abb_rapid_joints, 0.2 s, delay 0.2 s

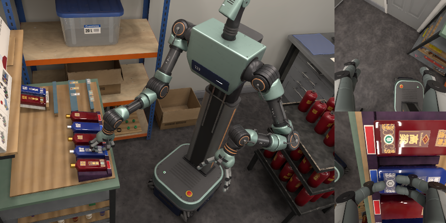R joints 30 -6 65 -14 -80 31, 630 -223 61, 25 -14 -96, 84 -45 28, 18, tips 0 -17 129, 12 18 130, -12 17 130. L joints -11 41 137 32 -92 119, 421 311 212, 43 0 -90, 0 -100 0, 126, tips 0 75 145, 12 -74 147, -12 -74 147. Torso joints 785. Base. Camera 1190 547 1331, -58 -41 -71, -67 73 13
T_ROB_R: MoveAbsJ [29.6,-5.6,64.7,-13.9,-80.4,31.2], vmax, fine, tool0;
T_ROB_R: g_MoveTo 18.0;
T_ROB_R: Set_thumb [0.0,-17.4,128.9];
T_ROB_R: Set_index [11.5,18.2,130.0];
T_ROB_R: Set_middle [-11.5,17.1,130.1];
T_ROB_L: MoveAbsJ [-10.5,41.0,137.0,32.0,-92.3,118.9], vmax, fine, tool0;
T_ROB_L: g_MoveTo 126.1;
T_ROB_L: Set_thumb [0.0,75.1,145.4];
T_ROB_L: Set_index [11.5,-74.1,146.5];
T_ROB_L: Set_middle [-11.5,-74.1,146.5];
Set_torso [785.4];
Set_base [0.0,0.0,0.0];

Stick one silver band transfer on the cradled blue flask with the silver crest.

T_ROB_R: MoveAbsJ [25.2,-7.5,70.3,-19.5,-75.9,31.8], vmax, fine, tool0;
T_ROB_R: g_MoveTo 20.4;
T_ROB_R: Set_thumb [0.0,-18.2,128.9];
T_ROB_R: Set_index [11.5,19.1,130.0];
T_ROB_R: Set_middle [-11.5,18.0,130.1];
T_ROB_L: MoveAbsJ [-10.6,41.1,137.0,32.0,-92.2,119.0], vmax, fine, tool0;
Set_base [0.0,-0.1,0.0];
